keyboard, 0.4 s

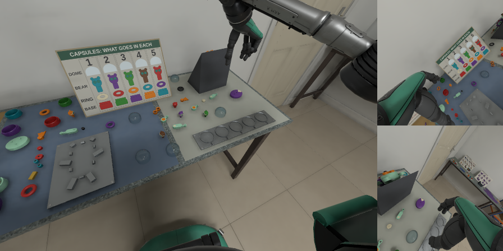R 178 225 516, 0 100 1, 82 0 57, 66, tips 15 6 124, 24 87 126, 7 87 125, -10 40 66, -22 40 59. L -404 109 268, 0 100 0, 24 0 -97, 96, tips 15 12 123, 24 -105 124, 6 -106 125, -10 -40 66, -21 -39 60. Base. Head -14 42. Camera 491, 2 76 65, 100 -3 0

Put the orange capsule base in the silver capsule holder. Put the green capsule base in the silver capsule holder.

R> a7 f2 e1
